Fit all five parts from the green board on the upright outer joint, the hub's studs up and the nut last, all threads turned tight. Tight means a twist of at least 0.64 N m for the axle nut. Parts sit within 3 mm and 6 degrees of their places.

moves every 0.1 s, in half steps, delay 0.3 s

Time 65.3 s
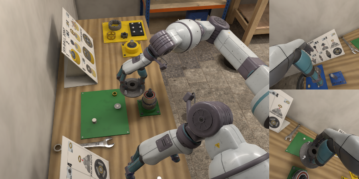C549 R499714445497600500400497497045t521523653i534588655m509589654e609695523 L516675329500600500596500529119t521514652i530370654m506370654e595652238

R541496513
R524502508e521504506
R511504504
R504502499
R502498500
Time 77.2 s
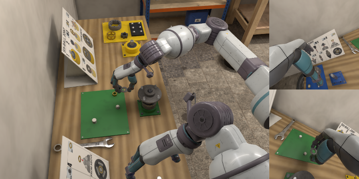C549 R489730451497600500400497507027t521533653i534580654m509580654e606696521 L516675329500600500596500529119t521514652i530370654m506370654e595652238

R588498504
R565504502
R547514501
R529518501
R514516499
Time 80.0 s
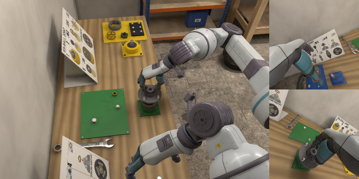C549 R521730452497600500400497509029t521531653i534581654m509580654e629708528 L517675329500600500596500529119t521514652i530370654m506370654e595651238

Rt500496500i500506501m500505501
Rm500505501
Rt501500500i500505501m500504501
Rt500502500i501505501
Ri500500499m500504501
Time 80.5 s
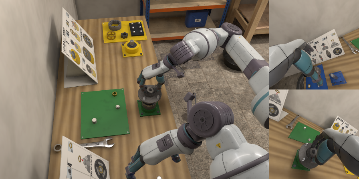C549 R521730452497600500400497509033t521529653i534582654m509582654e629708528 L517675329500600500596500529119t521514652i530370654m506370654e595651238

Ri500498499
hold
hold
R498488502
R494472503500502500500t500501500i500501501m501504502
R468468514t500503499m501500500
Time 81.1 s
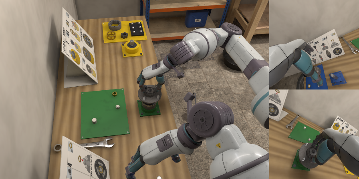C549 R521731452497600500400497509036t521529653i534586654m509584653e629708528 L517675329500600500596500529119t521514652i530370654m506370654e595651238

R438474528500504500500t501507499i499499500m500497499
R416496538500506500500t500501500i500499500m500499500
R406520542500508500500t500498501
R406536544500508500500
R408540541500510502500
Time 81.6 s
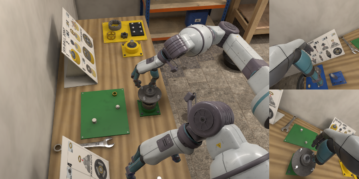C549 R515725455497600500401497511035t521532653i534586655m509587654e624705527 L517675329500600500596500529119t521514652i530370654m506370654e595651238

R410544541500510502500
R414548538500510502500
R423552535502508502500
R436550530503506504500
R455544521501504504500
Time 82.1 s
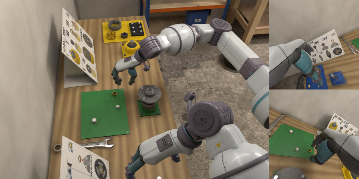C549 R487734468499600499402499520036t521530654i534586655m509586655e612699524 L516675329500600500596500529119t521514652i530370654m506370654e595651238

R472536513500504502500
R487528506500502502500
R494518503
R500512500
R500506500
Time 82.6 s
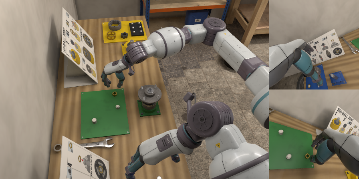C549 R474746474499600500403499525036t521530654i534586655m509586655e604696521 L516675329500600500596500529119t521514652i530370654m506370654e595651238

R500504500
hold
hold
hold
R502512500
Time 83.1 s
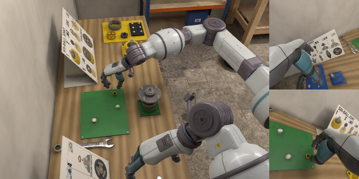C549 R474748474498600500403498524036t521530654i534586655m509586655e604696521 L516675329500600500596500529119t521514652i530370654m506370654e595651238

R504526497
R504542497
R502554500
R502552500
R500538500
R500526500
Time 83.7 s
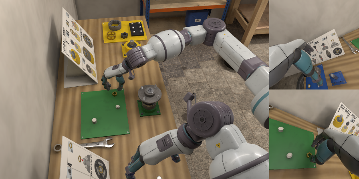C549 R474753474498600500403498524036t521530654i534586655m509586655e604697521 L516675329500600500596500529119t521514652i530370654m506370654e595651238

R500518500
hold
R500506500500502500500
hold
hold
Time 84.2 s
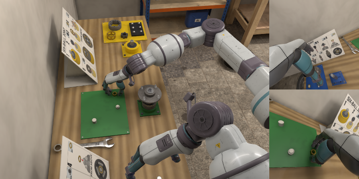C549 R475763474498600500403498524036t521530654i534586655m509586655e604697521 L516675329500600500596500529119t521514652i530370654m506370654e595651238

Rt501502500i500498500m500498500
Rt501506500i500495500m500495500
Rm500495500
Rt501506500i500495500m500494500
Rt501506500i500495500m500494500
Rt500507500i500495500m500494500
